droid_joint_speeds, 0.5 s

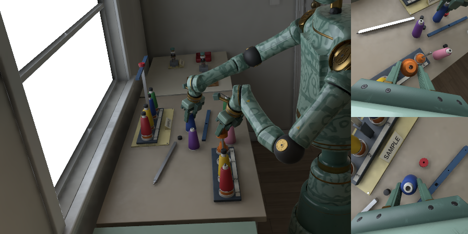R joints 56 31 -64 61 65 -87 -79, 586 -327 71, 25 -25 -94, -70 -72 0, 39. L joints 42 18 -60 109 62 -98 -127, 437 -10 165, 37 -35 -86, -70 -71 -2, 42. Torso joints 436. Base. Camera 453 1366 936, 11 -89 -45, -99 -6 -11

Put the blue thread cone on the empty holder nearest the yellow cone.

[0.00, 0.00, 0.00, 0.00, 0.00, 0.00, 0.00, 0.68, -0.21, -0.02, -0.09, -0.33, -0.40, 0.53, -0.33, 0.65, 0.000, 0.000, 0.000, 0.000]
